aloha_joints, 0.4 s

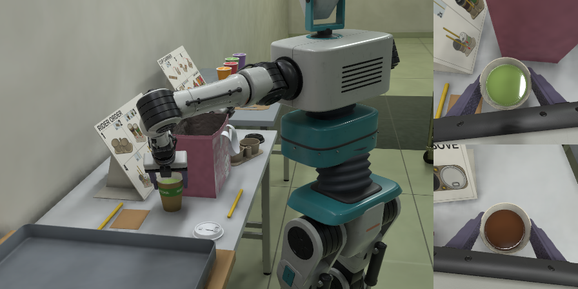R joints 67 7 -75 45 -125 47 18, 725 -37 83, 54 24 -81, 40 -92 0, 85. L joints 50 92 -86 119 -103 23 -8, 403 342 80, 47 -35 -81, -59 -81 0, 84. Torso joints 394. Base. Camera -882 1075 775, 76 -55 -36, -60 -80 -5
[0.873, 1.601, -1.503, 2.079, -1.801, 0.395, -0.136, 0.66, 1.171, 0.123, -1.318, 0.784, -2.175, 0.815, 0.311, 0.66, 0.394, 0.000, 0.000, 0.000]

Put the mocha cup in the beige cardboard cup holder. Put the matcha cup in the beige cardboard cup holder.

[0.873, 1.602, -1.504, 2.081, -1.804, 0.395, -0.133, 0.64, 1.217, 0.167, -1.307, 0.883, -2.163, 0.895, 0.336, 0.63, 0.394, 0.000, 0.000, 0.000]
